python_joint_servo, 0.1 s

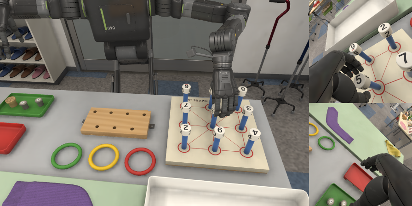R joints 116 80 -69 124 -92 93 -137, 410 -334 303, 0 0 -100, 100 0 0, 96, tips 15 -12 123, 21 106 124, 4 106 125, -13 107 122, -28 104 102. L joints 90 67 -76 97 68 -64 33, 579 371 130, 0 0 -100, -100 0 0, 46, tips 13 -17 124, 21 -78 125, 4 -78 125, -12 -78 122, -27 -80 109. Torso joints 184. Camera 1120 171 661, -74 -2 -68, 1 100 -4
right.servo_j([2.030, 1.390, -1.201, 2.158, -1.606, 1.629, -2.386])
right.gripper.move(0.096)
right.move_thumb(0.015, -0.012, 0.123)
right.move_index(0.021, 0.106, 0.124)
right.move_middle(0.004, 0.106, 0.125)
right.move_ring(-0.013, 0.107, 0.122)
right.move_little(-0.028, 0.104, 0.102)
left.servo_j([1.573, 1.167, -1.332, 1.692, 1.182, -1.114, 0.579])
left.gripper.move(0.046)
left.move_thumb(0.013, -0.017, 0.124)
left.move_index(0.021, -0.078, 0.125)
left.move_middle(0.004, -0.078, 0.125)
left.move_ring(-0.012, -0.078, 0.122)
left.move_little(-0.027, -0.080, 0.109)
torso.move(0.184)

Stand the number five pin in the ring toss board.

left.servo_j([1.583, 1.167, -1.326, 1.691, 1.189, -1.127, 0.574])
left.gripper.move(0.045)
left.move_middle(0.004, -0.079, 0.125)
left.move_little(-0.028, -0.080, 0.109)
